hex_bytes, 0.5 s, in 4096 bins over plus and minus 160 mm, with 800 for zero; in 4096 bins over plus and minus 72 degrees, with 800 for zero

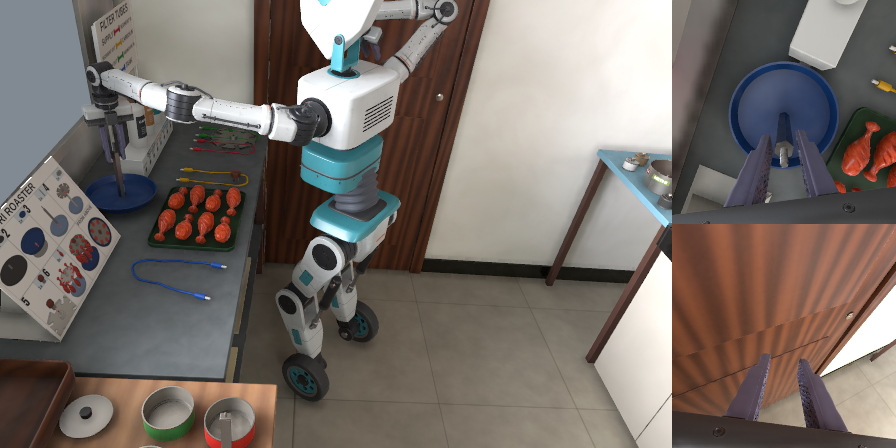R 199 594 1977, 35 71 61, 86 1 -50, 36. L -603 809 1407, 0 100 0, 84 0 55, 31. Base. Camera 1793, 6 58 81, 100 -10 0

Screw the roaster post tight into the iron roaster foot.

800800800800800800B878008008007FE80019AC1F800800800
